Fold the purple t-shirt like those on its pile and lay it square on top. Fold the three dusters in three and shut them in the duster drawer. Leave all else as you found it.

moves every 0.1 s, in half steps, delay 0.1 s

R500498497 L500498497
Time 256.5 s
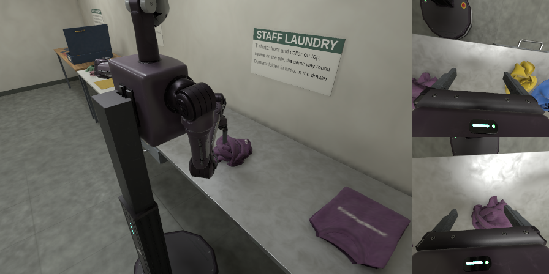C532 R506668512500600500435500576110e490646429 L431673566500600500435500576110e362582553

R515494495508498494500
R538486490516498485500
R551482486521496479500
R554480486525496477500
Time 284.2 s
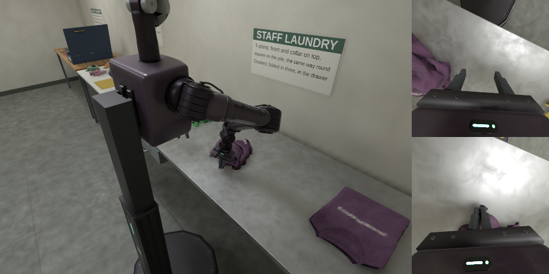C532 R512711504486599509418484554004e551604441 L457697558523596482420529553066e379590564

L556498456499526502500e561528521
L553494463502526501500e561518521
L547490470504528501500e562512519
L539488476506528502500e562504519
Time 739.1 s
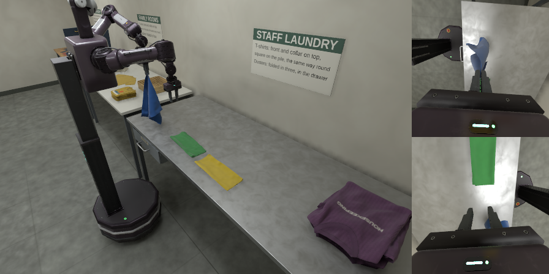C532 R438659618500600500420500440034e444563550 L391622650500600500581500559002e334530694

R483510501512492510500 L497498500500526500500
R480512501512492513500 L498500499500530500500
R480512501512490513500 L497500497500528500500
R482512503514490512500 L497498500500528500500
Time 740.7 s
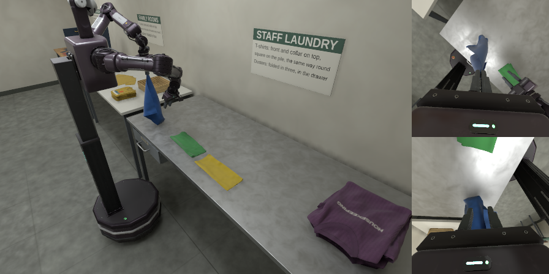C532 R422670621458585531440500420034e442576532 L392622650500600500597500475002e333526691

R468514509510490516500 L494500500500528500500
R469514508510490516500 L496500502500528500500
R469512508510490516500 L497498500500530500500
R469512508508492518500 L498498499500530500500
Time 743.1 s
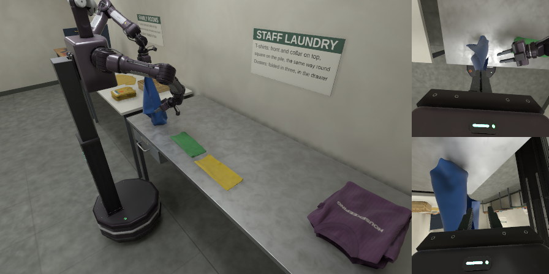C532 R404680627422553534460500408034e442590545 L391622651500600500559500419002e332522688

hold
hold
hold
hold
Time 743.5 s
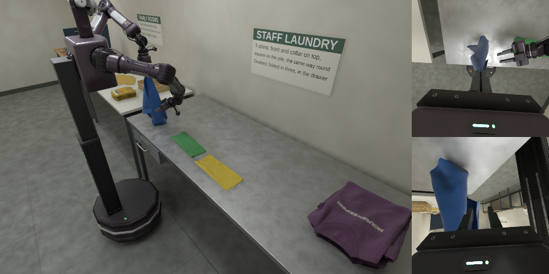C532 R404680627422553534460500408034e442590545 L391622651500600500559500419002e332522688

hold
hold
hold
hold
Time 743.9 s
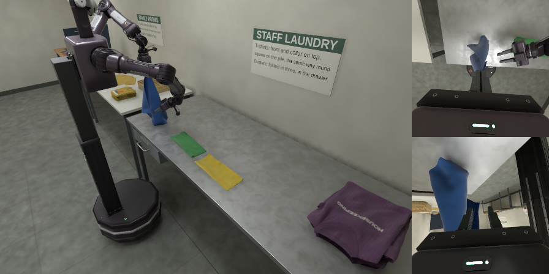C532 R404680627422553534460500408034e442590545 L391622651500600500559500419002e332522688

hold
hold
hold
hold
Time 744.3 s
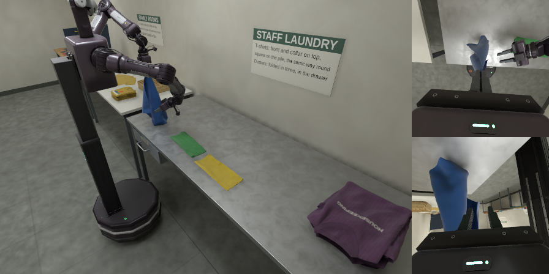C532 R404680627422553534460500408034e442590545 L391622651500600500559500419002e332522688

hold
hold
hold
hold
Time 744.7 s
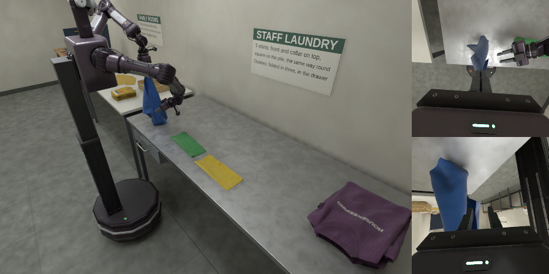C532 R404680627422553534460500408034e442590545 L391622651500600500559500419002e332522688

hold
hold
hold
hold
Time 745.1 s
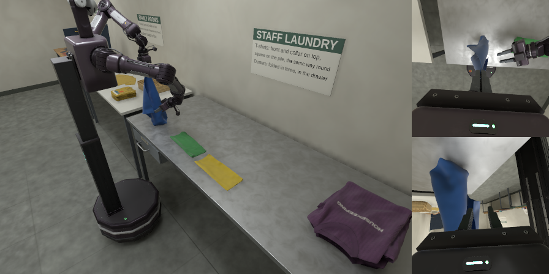C532 R404680627422553534460500408034e442590545 L391622651500600500559500419002e332522688

hold
hold
hold
hold
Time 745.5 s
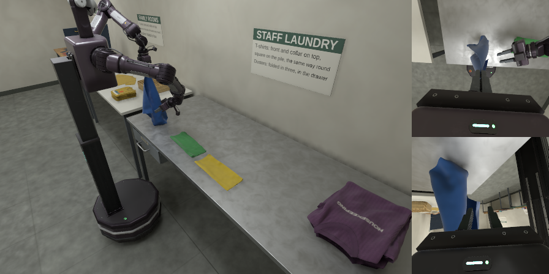C532 R404680627422553534460500408034e442590545 L391622651500600500559500419002e332522688

hold
hold
hold
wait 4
R493504508503498508497
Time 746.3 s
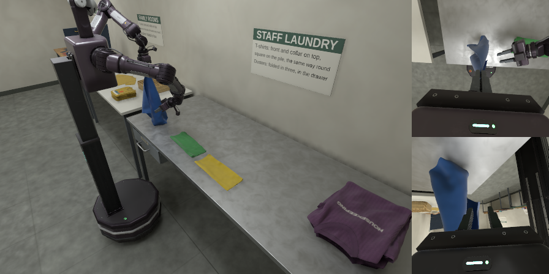C532 R404680627422553534460500408034e442590545 L391622651500600500559500419002e332522688

R491510513507498519497
R490512515507496522500
R488510516509496521500
R488510516509496521500
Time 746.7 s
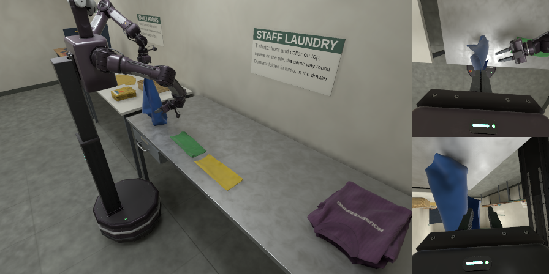C532 R402682629416543534462499407034e441595550 L391622651500600500559500419002e332522688

R490510515509496521496
R490510515509496521500
R488510514507496519500
R484508510504498511500
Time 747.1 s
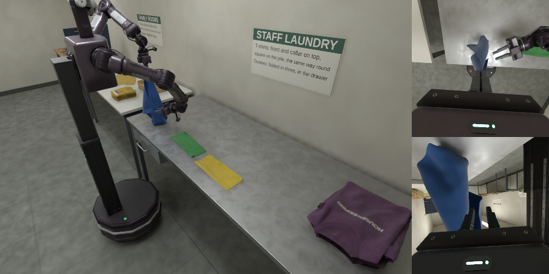C532 R401685633409524533466500406027e437604561 L391622651500600500559500419002e332522688

R479504509
R476502506
R475504505
R476504506
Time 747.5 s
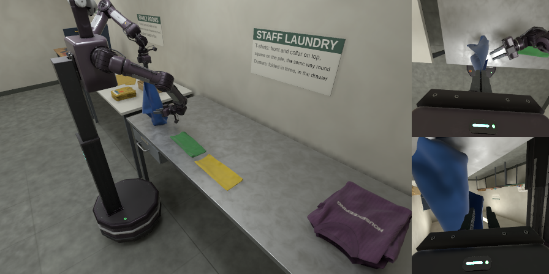C532 R397686635408521533466500406027e436606561 L391622651500600500559500419002e332522688

R478502507
R478504507
R479504506
R485502503
